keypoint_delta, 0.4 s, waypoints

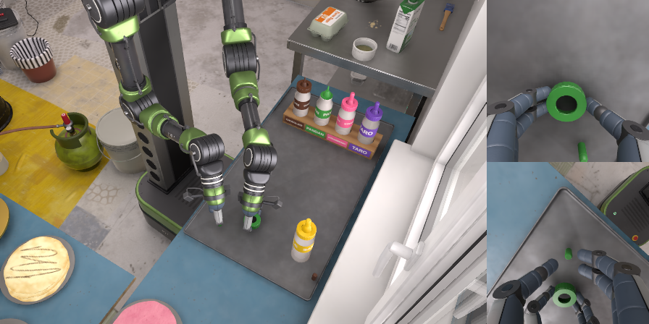R -87 1065 619, 0 100 0, -24 0 97, 26, tips 0 -22 145, 12 21 146, -12 21 147. L 20 1112 625, 0 100 0, -29 0 -96, 43, tips 0 30 145, 12 -31 146, -12 -31 146. Base. Camera 1137, -1 79 61, 100 1 0

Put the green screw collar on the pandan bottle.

R500500499499500506501499498t500500500i500500500m500500500 L519458531505500513496500486t500487497i500512498m500514497 B500500500
